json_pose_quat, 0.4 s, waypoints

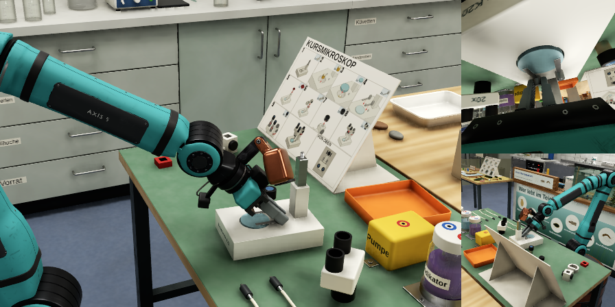R 430 -315 62, 56 -44 -70, 61 79 0, 14. Camera -392 -940 685, 66 61 -43, 69 -73 1
{"arm": {"position": [0.430, -0.315, 0.062], "rotation": [0.366, 0.298, 0.872, -0.126], "gripper": 0.014}}

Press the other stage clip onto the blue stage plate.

{"arm": {"position": [0.423, -0.310, 0.072], "rotation": [0.366, 0.298, 0.873, -0.127], "gripper": 0.025}}
